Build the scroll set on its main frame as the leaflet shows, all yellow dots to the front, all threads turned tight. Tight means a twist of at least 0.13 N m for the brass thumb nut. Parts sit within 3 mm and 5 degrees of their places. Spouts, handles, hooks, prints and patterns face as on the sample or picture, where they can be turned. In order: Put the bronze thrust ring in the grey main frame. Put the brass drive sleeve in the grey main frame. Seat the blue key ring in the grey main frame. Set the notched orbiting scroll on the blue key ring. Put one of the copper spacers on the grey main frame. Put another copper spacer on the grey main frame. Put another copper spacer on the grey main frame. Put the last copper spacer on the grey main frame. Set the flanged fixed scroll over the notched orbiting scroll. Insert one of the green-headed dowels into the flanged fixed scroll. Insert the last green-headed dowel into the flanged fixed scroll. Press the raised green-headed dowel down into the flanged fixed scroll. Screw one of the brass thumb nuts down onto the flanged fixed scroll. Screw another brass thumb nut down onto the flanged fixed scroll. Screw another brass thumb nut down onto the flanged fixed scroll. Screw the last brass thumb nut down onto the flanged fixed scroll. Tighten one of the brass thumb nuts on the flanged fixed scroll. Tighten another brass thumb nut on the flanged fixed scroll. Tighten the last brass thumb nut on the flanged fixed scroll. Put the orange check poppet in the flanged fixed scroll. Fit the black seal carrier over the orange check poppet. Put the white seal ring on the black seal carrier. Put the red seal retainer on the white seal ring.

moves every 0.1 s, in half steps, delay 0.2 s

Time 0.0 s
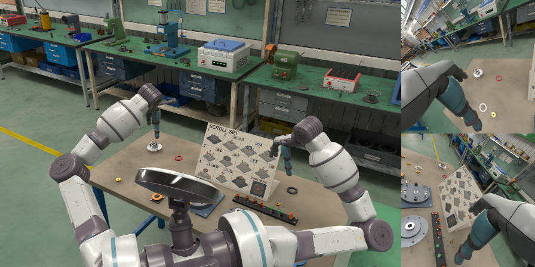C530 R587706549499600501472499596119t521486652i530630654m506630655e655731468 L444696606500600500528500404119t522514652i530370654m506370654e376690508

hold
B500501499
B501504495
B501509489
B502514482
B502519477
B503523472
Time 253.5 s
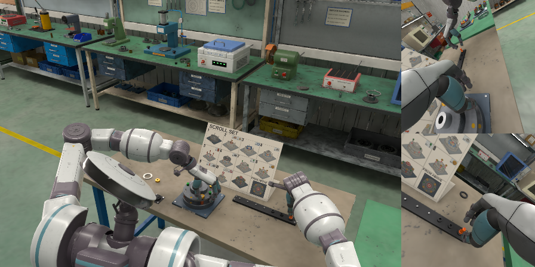C530 R602755530500600501551499586028t521534653i533582654m509582654e604709392 L505752548500600500400500509036t525471654i533415655m509415655e366686562

L530476516t497498499e528486501
L551492512t499497500
L546516502t500497500
L525530490t500497500
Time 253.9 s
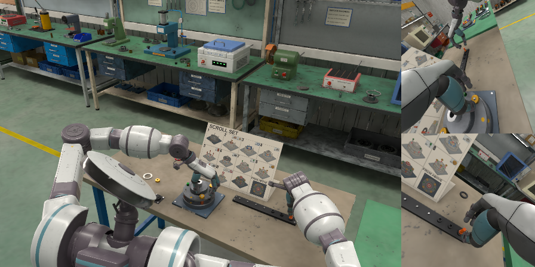C530 R602755530500600501551499586028t521534653i533582654m509582654e604709392 L506748552500600500400500509037t521472653i533415655m509415655e368685562

L507524474
L497510463
L485502460t504501501e489484495
L472502466t505505501
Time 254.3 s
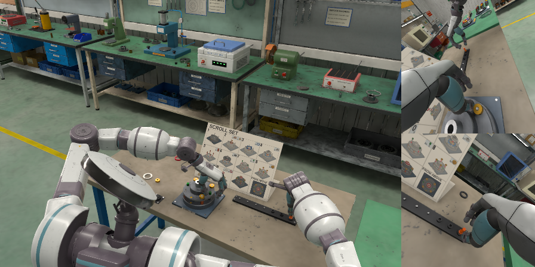C530 R602755530500600501551499586028t521534653i533582654m509582654e604709392 L513752550499600500400499509030t517466653i533415655m509415655e375686563

L462502486t504506501
L457502504t502508501
L470500510
Lt497506501
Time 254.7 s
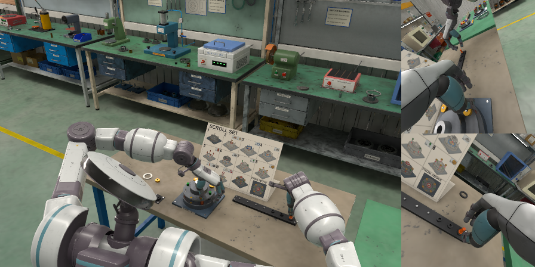C530 R602755530500600501551499586028t521534653i533582654m509582654e604709392 L508752545500600500400500509030t525466653i533415655m509415655e369685562

Lt497503500
Lt498499500
L500500500t498497500
L496500510
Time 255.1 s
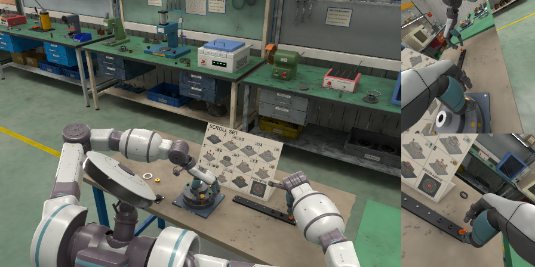C530 R602755530500600501551499586028t521534653i533582654m509582654e604709392 L506752546500600500400500509037t523472654i533415655m509415655e367685562

L493500526t499496499
L494492534t498496499
L497478528e492494498
L517474522t495495499e513484498
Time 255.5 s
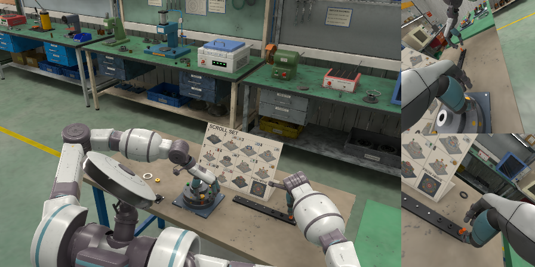C530 R602755530500600501551499586028t521534653i533582654m509582654e604709392 L505752547499600500400499509035t524471654i533415655m509415655e367686562

L545482518t499498500
L551504508t500501500
L535526496t501502500
L514528481
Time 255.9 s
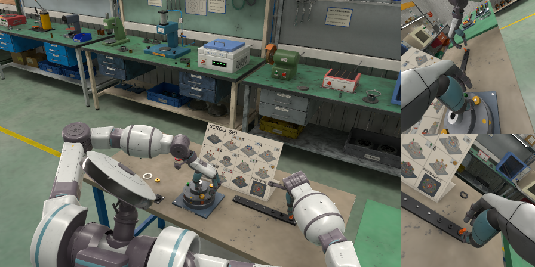C530 R602755530500600501551499586028t521534653i533582654m509582654e604709392 L510748553499600500400500509032t520467653i533415655m509415655e372685563

L504516467
L494506461e499490497
L479502461t505504501e484486495
L465500474t506506502e468490495
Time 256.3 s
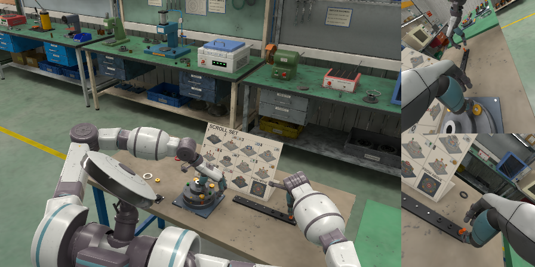C530 R602755530500600501551499586028t521534653i533582654m509582654e604709392 L513752550499600500400499509030t517466652i533415655m509415655e375686563

L457498497t504507502e458498495
L461502518t502508502e462510498
L472502534t498507501e471510498
L480502532t497504500
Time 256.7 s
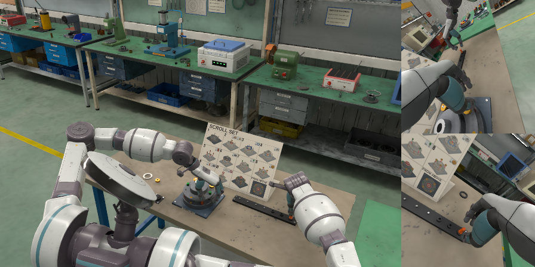C530 R602755530500600501551499586028t521534653i533582654m509582654e604709392 L507752545500600500400500509032t525468653i533415655m509415655e368684562

L481500516500496500500t496501500
L481502500500488500500t497498500
L486500496500474500500t499496500
L496498500500464500500t499496499
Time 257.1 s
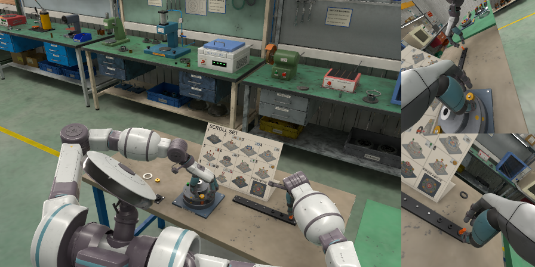C530 R602755530500600501551499586028t521534653i533582654m509582654e604709392 L503753550500600500400500508038t523473654i533415655m509415655e364686562

L500500500500458500500e502458489
L503500499500458500500
L499500497500458500500
L499500497500468500500
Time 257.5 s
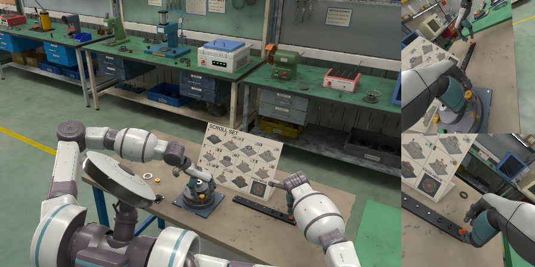C530 R602755530500600501551499586028t521534653i533582654m509582654e604709392 L501753550500600500402500481033t521469653i533415655m509415655e363678560

hold
L500500500502496501500
hold
hold
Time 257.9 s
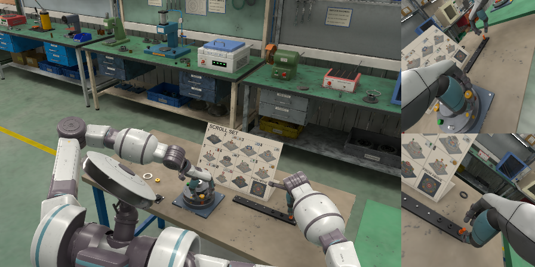C530 R602755530500600501551499586028t521534653i533582654m509582654e604709392 L501753549500600499407500464033t521469653i533415655m509415655e365676559

L499502502t500499500i500503500m500502500
L499502502498500499500t500495500i500506500m500505500
Li500506500m500505500
Lt500495500i500506500m500505500
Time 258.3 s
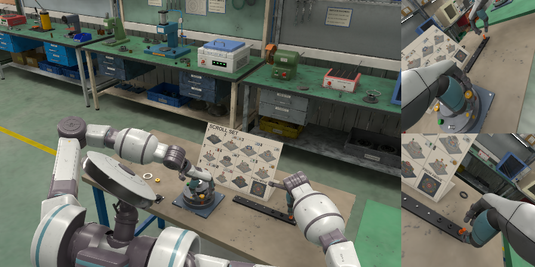C530 R602755530500600501551499586028t521534653i533582654m509582654e604709392 L501753550500600500407500464032t521468653i533417655m509416655e365676559

L502500501t500496500i500506500m500505500
Lt500496500i500506500m500505500
Lt500496500i500502499m500505500
L498500499500502500500t500501500i500500499m500502500
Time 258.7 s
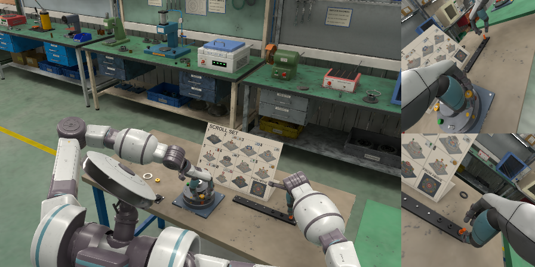C530 R602755530500600501551499586028t521534653i533582654m509582654e604709392 L502753550500600499407500464019t521462653i534424655m509423655e365676559

L498500499500516500500t501488496i499508497m500506497e494498499
L500500500500530500500t502478493i498514496m499510495
L500500500500536500500t503475491i498515495m499513494
L500500500500536500500t502478492i498512496m499511495
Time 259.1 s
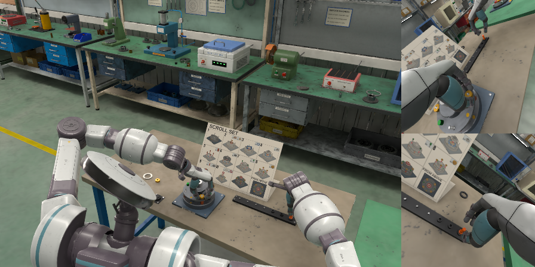C530 R602755530500600501551499586028t521534653i533582654m509582654e604709392 L501753550500600499404500471014t522460653i534426654m509425655e364677559

L500500500500538500500i497512496
L500500500500538500500t501475491i497514495m500511495
L500500500500538500500t500476491e502532508
L500500500497538501500t500475491
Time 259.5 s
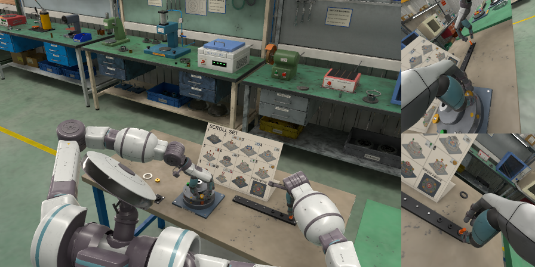C530 R602755530500600501551499586028t521534653i533582654m509582654e604709392 L501753550500600500400500496012t523459652i534427655m508426654e363683561

L501500498497540501500t500472489i497516494m499513494
L499500497500538500500t501469487i496518493m499514493
L499500497500536500500e518532509
L499500497500534500500t500469487
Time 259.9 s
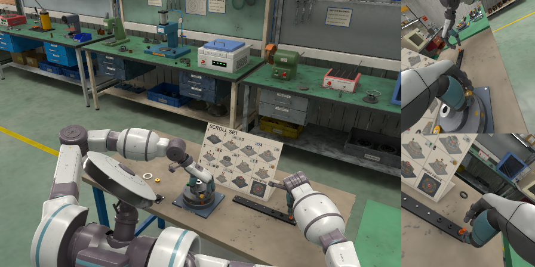C530 R602755530500600501551499586028t521534653i533582654m509582654e604709392 L501753550500600499402500519012t523459653i534427654m509426654e364689562

L499500497500534500500
L499500497500530500500
L499500497501520503500
hold
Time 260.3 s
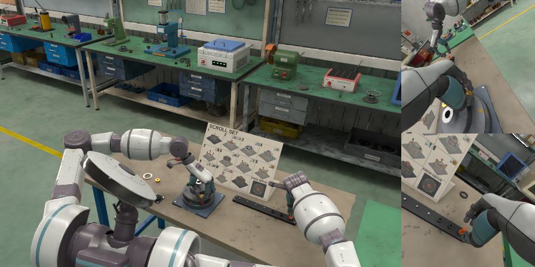C530 R602755530500600501551499586028t521534653i533582654m509582654e604709392 L501753550500600499411501545012t524459652i534427655m508427654e367697564

Lt498469488
L499500497500502500500
hold
Lt497469488m500512495
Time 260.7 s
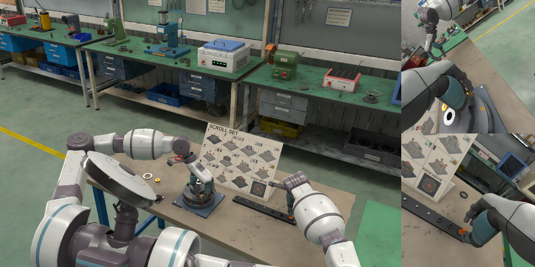C530 R602755530500600501551499586028t521534653i533582654m509582654e604709392 L501753550499600499413500550012t524459652i534426655m508427653e368698564

Lt498484495i499510497m500506498
L501498498500500500500t500500499i500501500m500501500
Lt500501500i500499500m500500499
Lm500499500
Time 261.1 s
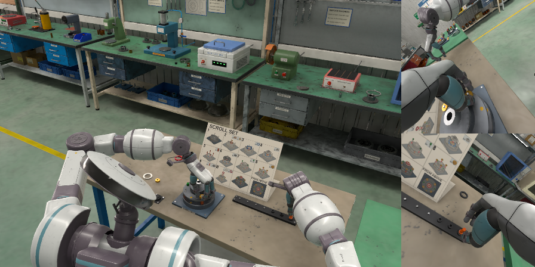C530 R602755530500600501551499586028t521534653i533582654m509582654e604709392 L502753550500600499413500550012t524459653i534426655m508427654e368698564

Lt499500500i499499500
Li500499500m500498500
Lt499503499i500495499m500495499
L500502500t498507500i500491500m501491500
L499496502t497508500i500493500m501490500
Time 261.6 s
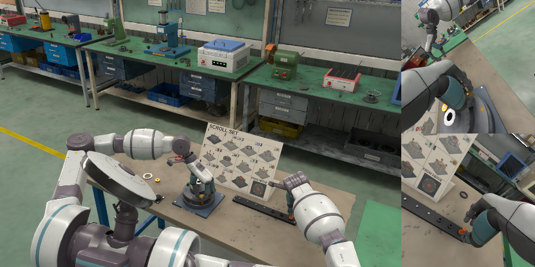C530 R602755530500600501551499586028t521534653i533582654m509582654e604709392 L502753550500600499413500550017t525462653i534424655m508425654e368698565

L499488502t497504501m501495501
L499470502500498500500m500499501e499480497
L496452502t497500500m500502500e496468495
L485448505500492500500t497500500m500501500
